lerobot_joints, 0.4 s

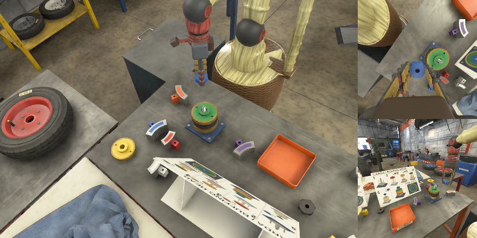R joints -2 -18 19 108 0 70 -128, 417 15 205, 2 1 -100, 77 64 2, 42. Torso joints 32. Camera 961 457 935, -38 -44 -81, -62 77 -12
{"j1.pos": -1.8, "j2.pos": -18.0, "j3.pos": 19.2, "j4.pos": 107.7, "j5.pos": 0.4, "j6.pos": 70.1, "j7.pos": -128.2, "grip.pos": 32, "t1.pos": 31.8}

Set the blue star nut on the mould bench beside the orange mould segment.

{"j1.pos": 1.0, "j2.pos": -20.9, "j3.pos": 21.3, "j4.pos": 112.8, "j5.pos": 0.1, "j6.pos": 66.1, "j7.pos": -113.7, "grip.pos": 25, "t1.pos": 31.8}
